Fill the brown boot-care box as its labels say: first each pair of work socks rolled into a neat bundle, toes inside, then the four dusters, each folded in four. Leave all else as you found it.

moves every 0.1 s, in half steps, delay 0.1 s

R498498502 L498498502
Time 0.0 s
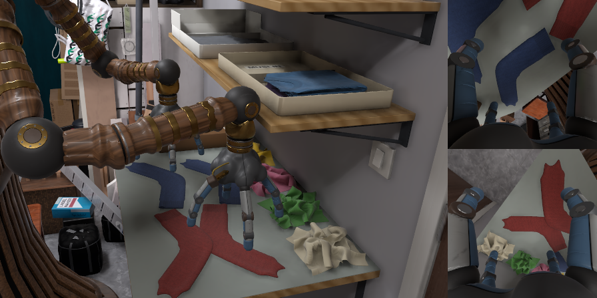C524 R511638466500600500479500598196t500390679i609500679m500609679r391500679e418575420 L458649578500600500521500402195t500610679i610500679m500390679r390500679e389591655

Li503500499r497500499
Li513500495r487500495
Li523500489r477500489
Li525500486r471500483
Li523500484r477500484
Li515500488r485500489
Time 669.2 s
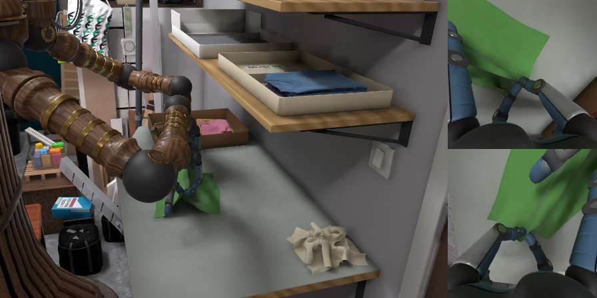C524 R470667546503600500598497480000t500499673i646500658m500519676r354500658e463599442 L467668606503600500402503519000t500502679i644500660m501485675r354500658e401610687

R460454500500508502500 L474452500500508502500e513446524
R459456502500508502500 L474454500500508502500e513446522
R460460500498508502500e517476511 L474456500499506504500e511452520
R460464500497506504500e525454510 L476460500499506504500e513442520
R462466500499506504500e521458507 L478464499500508502500e511446518
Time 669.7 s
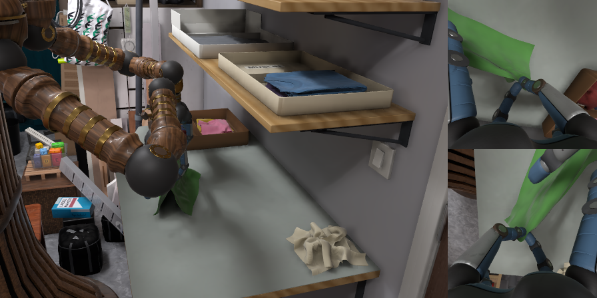C524 R459654546503600500596497472000t500499673i646500658m500519676r354500658e465595443 L460655606502600500404502526000t500502679i644500660m500485675r354500658e403597693

R466470499499506504500e511480506 L478466499500508502500
R468472499499506504500e511480508 L478468499499506504500
R476480500e512474504 L484478500499504504500
R488492500e506486501 L492492499
Re502496498 L496498499
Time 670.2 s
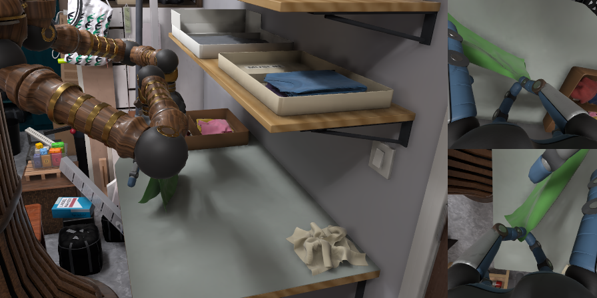C524 R451647546500600500595499468000t500499673i646500658m500519676r354500658e469586445 L455647606501600500405501532000t500502679i644500660m500485675r354500658e404588697

hold
hold
hold
hold
hold
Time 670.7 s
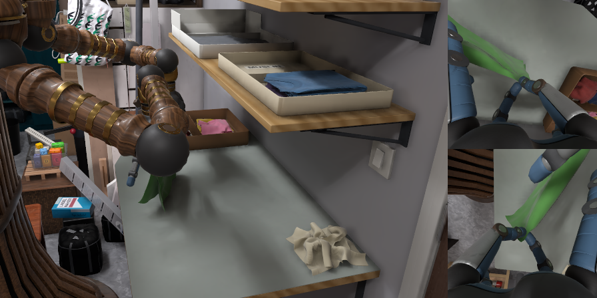C524 R450646546500600500595500468000t500499673i646500658m500519676r354500658e470586445 L454646606500600500405500532000t500502679i644500660m500485675r354500658e404588697

hold
hold
hold
hold
hold
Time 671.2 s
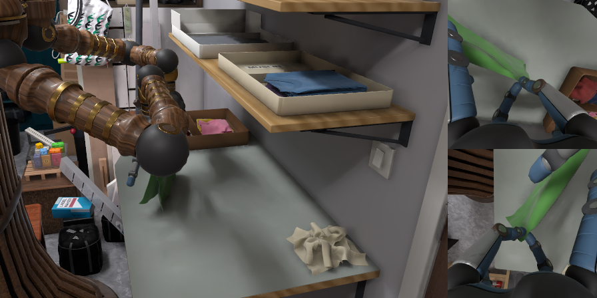C524 R450646546500600500595500468000t500499673i646500658m500519676r354500658e470586445 L454646606500600500405500532000t500502679i644500660m500485675r354500658e404588697

hold
hold
hold
hold
hold
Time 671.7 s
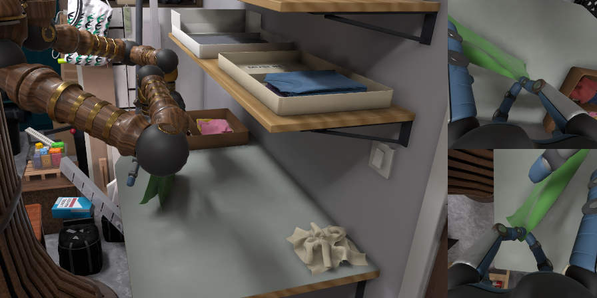C524 R450646546500600500595500468000t500499673i646500658m500519676r354500658e470586445 L454646606500600500405500532000t500502679i644500660m500485675r354500658e404588697

hold
hold
hold
hold
hold
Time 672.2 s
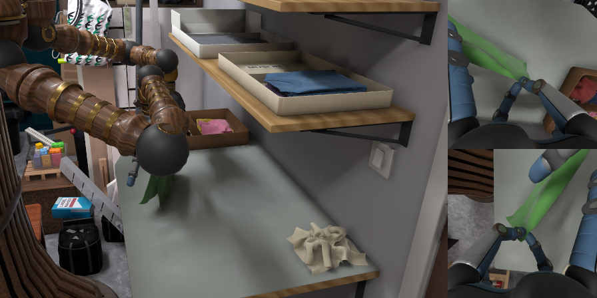C524 R450646546500600500595500468000t500499673i646500658m500519676r354500658e470586445 L454646606500600500405500532000t500502679i644500659m500485675r354500658e404588697

hold
hold
hold
hold
hold
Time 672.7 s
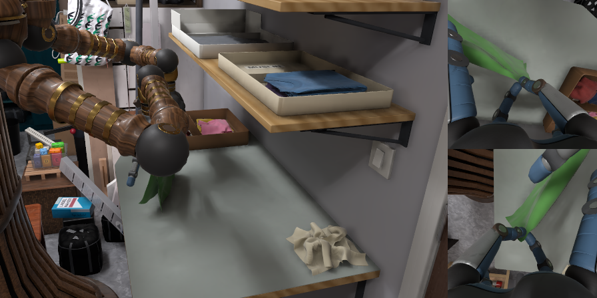C524 R450646546500600500595500468000t500499673i646500658m500519676r354500658e470586445 L454646606500600500405500532000t500502679i644500659m500485675r354500658e404588697

hold
R510508498501500496500 L510508498501500496500
R523518497501500494500 L523520495501500494500
R527524496501500494500 L527524496499500494500
R529526496499500494500 L529524496499500492500
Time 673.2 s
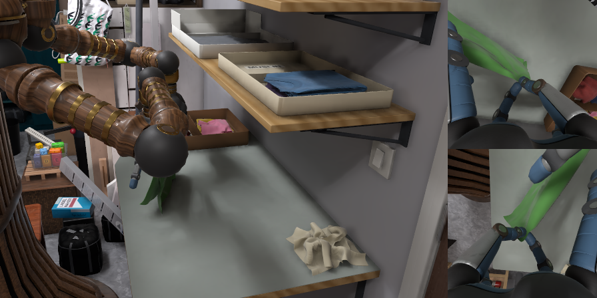C524 R453648546502600500595498468000t500499673i646500658m500519676r354500658e469586444 L457648606502600500405502532000t500502679i644500659m500486675r354500658e404589696

R529528496499502494500 L531526499
R531528497 L531530499501502496500
R533532497 L535532497
R535536497 L537534495500500500500
R537538497502502500500e495508493 L539536496e519508481
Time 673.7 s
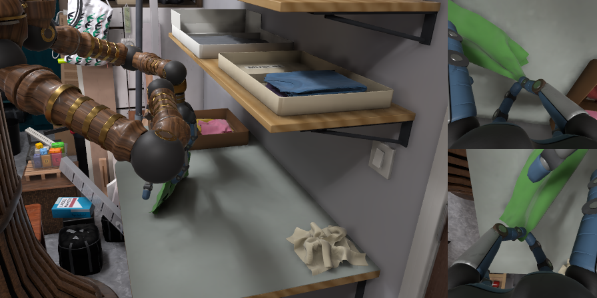C524 R462657546505600499594495467000t500499673i646500658m500519676r354500658e467589443 L466657606506600500406505533000t500502679i644500659m500486675r354500658e406593693

R537538497502502502500 L539538496500502502500
R537536495 L539536498
R537536495500500502500 L539536498
R539534498 L539534498500500502500
R539532498502502502500 L539532496
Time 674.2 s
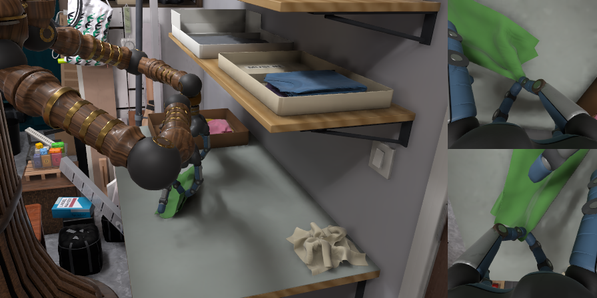C524 R473668545503600499594497466000t500499673i646500658m500519676r354500658e466592441 L478668605503600500406503534000t500502679i644500659m500486675r354500658e412596687

R537530495502502502500 L537530495500500502500
R537526495502500502500e501502504 L535526497502500502500e526502474
R535522497 L535522497e526498476
R533518497500500500500 L535520497500500500500
R531516497500500500500 L531516497
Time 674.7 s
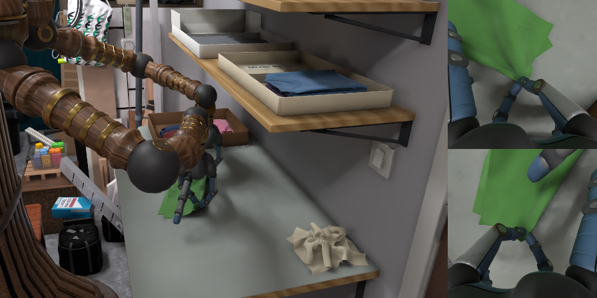C524 R484676544500600500594500466000t500499673i646500658m500519676r354500658e465593442 L489676604500600500406500534000t500502679i644500659m500486675r354500658e418597680

R529514498 L529512498
R516506498 L516506498
hold
L498498500
hold
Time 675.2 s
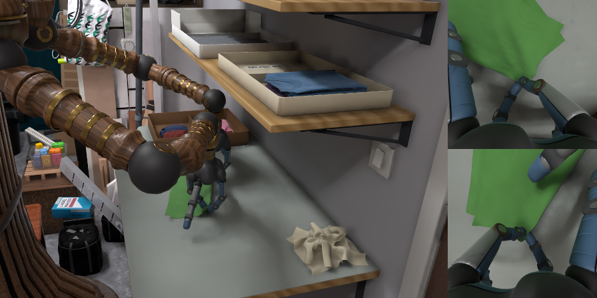C524 R490680543500600500594500466000t500499673i646500658m500519676r354500658e465594443 L495679603500600500406500534000t500502679i644500659m500486675r354500658e422598677

hold
hold
R498500502
R496498501
hold
hold
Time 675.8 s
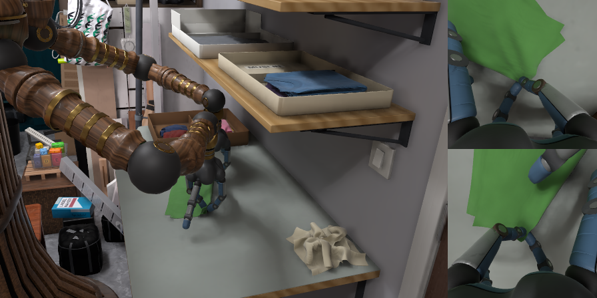C524 R490680544500600500594500466000t500499673i646500658m500519676r354500658e465594443 L495679603500600500406500534000t500502679i644500659m500486675r354500658e421598677

hold
R500496500t500474507m500505503 L500496500t500516499m499496504
R500494500t500465506m500512503 L500494500t500527499m499489505
Rt500457505m500521503 L498494500t500532497m499480505
Rt500479501m500517501 L498496500t500524500m500480502
Rt500495500m500509500 Lt500513502m500486500
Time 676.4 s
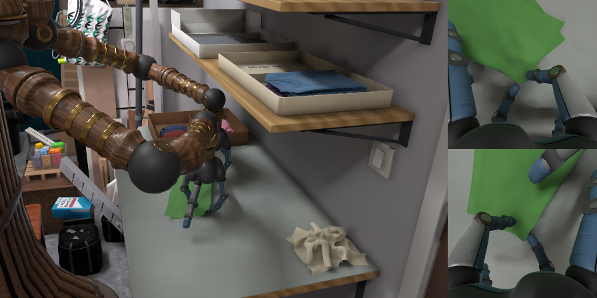C524 R490679544500600500594500466050t500462678i646500658m500531679r354500658e465594443 L495679603500600500406500534036t500529676i644500659m500474680r354500658e422598677

Rt500504501 Lt500505502
Lt500501501
Rt500502500
hold
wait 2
R498480500 L498482500
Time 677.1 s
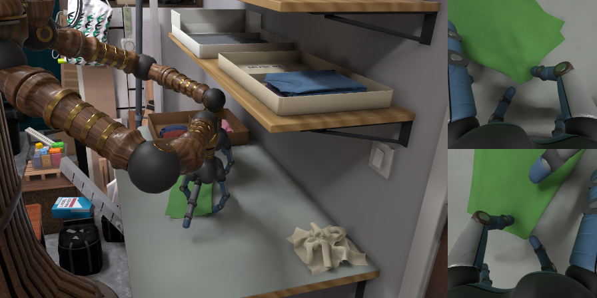C524 R490679544500600500594500466054t500463679i646500658m500537679r354500658e465594443 L495679603500600500406500534054t500537678i644500659m500463679r354500658e422598677

R496464499 L496466501
R492470497499500494500 L491468503499500494500
R486482496500498488500e505486495 L486482502496498489500e481498521
R474486498498498486500 L472488500494498485500
R462490496498498484500 L462490498494498483500
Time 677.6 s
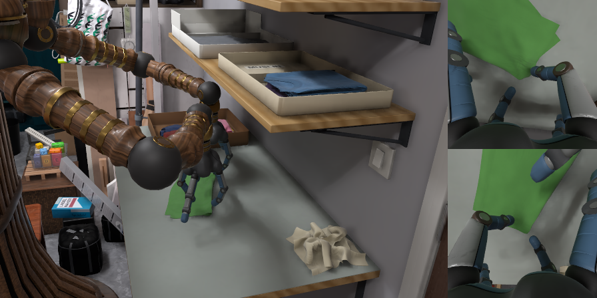C524 R488673543506600500594494467054t500463679i646500658m500537679r354500658e466591441 L494673604506600498406506533054t500537678i644500659m500463679r354500658e419596680

R452492497499496482500 L450492497494496483500
R446494496499496482500 L444494496494498485500
R446498496498498484500e498504498 L442498493494498487500
R450500495498498488500e501502504 L448500494496498489500
R470498498e501502504 L468498497497500493500
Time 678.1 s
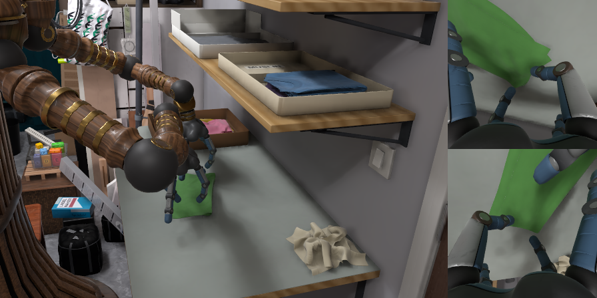C524 R475671542523597499593478469054t500463679i646500658m500537679r354500658e465592439 L480671602521598493407522530054t500537678i644500659m500463679r354500658e404602690

Re502502502
L500500498500500500500
R500500500500500500500
L498498500
hold
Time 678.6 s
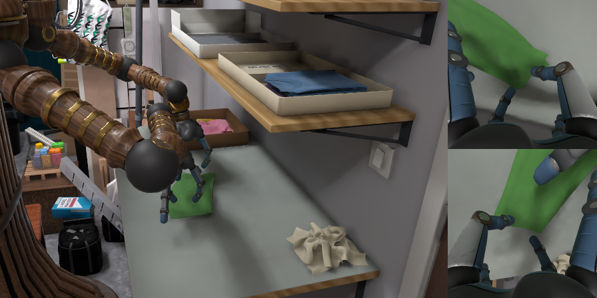C524 R473671542524597499592477470054t500463679i646500658m500537679r354500658e465592440 L478671602523597492408524530054t500537678i644500659m500463679r354500658e400604692

hold
L498498500
R498500498 L498498500
hold
hold
hold
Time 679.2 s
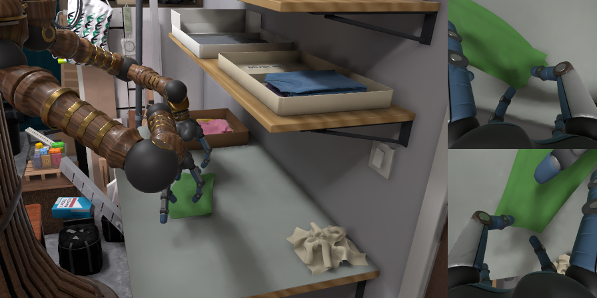C524 R473671542524597499592477470054t500463679i646500658m500537679r354500658e465592440 L478671602523597492408524530054t500537678i644500659m500463679r354500658e400604692

R485508504 L484506502
R475516506 L471514504e485502506
R477518505 L473520504
R484520502 L481522503
R490528500 L490526502
